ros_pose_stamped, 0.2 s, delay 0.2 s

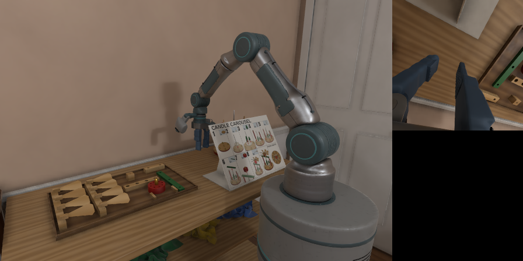R 589 88 116, -4 5 -100, -25 97 6, 40. Base. Camera -388 686 507, 83 -49 -25, -51 -86 0
pose: {position: {x: 0.5885, y: 0.0880, z: 0.1159}, orientation: {x: 0.126, y: -0.991, z: -0.028, w: 0.017}}
gripper: {position: 0.0404}
base: {forward: 0.0000, left: 0.0000, turn_left: 0.000}

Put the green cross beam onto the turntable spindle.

pose: {position: {x: 0.5664, y: 0.1858, z: 0.0922}, orientation: {x: 0.107, y: -0.993, z: -0.045, w: 0.016}}
